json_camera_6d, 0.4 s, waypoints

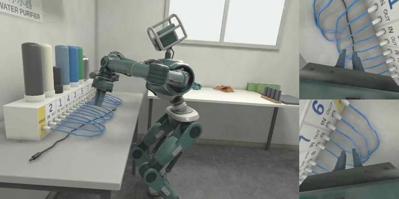R -286 -67 1334, -28 88 39, 70 -9 71, 20. L -260 21 985, -27 96 7, -74 -25 62, 20. Base. Camera 363, 7 -97 -23
{"right": {"position": [-0.286, -0.067, 1.334], "rotation": [-0.655, -0.471, 0.591, 0.701, -0.087, 0.707], "gripper": 0.020}, "left": {"position": [-0.260, 0.021, 0.985], "rotation": [-0.614, -0.117, -0.780, -0.743, -0.248, 0.622], "gripper": 0.020}, "base": [0.000, 0.000, 0.000]}

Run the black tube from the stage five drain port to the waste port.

{"right": {"position": [-0.251, -0.048, 1.271], "rotation": [-0.364, -0.494, 0.789, 0.912, -0.017, 0.411], "gripper": 0.020}, "left": {"position": [-0.211, 0.061, 0.830], "rotation": [-0.257, -0.055, -0.965, -0.950, -0.169, 0.262], "gripper": 0.020}, "base": [0.000, 0.000, 0.000]}
